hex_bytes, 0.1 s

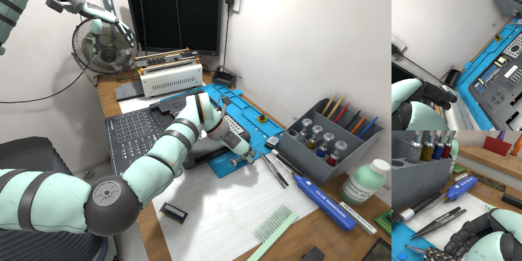R 135 451 375, 37 89 27, 59 0 -80, 12, tips 12 27 104, 19 51 105, 5 54 105. L -238 204 571, 0 100 0, -87 0 -49, 81, tips 13 10 103, 18 -89 104, 3 -90 105. Camera 477, -2 68 73, 100 2 0

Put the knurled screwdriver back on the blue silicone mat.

7FB7FE801800800800FFF800800800800800800800800800800800800800800800000800800800800800800800800800
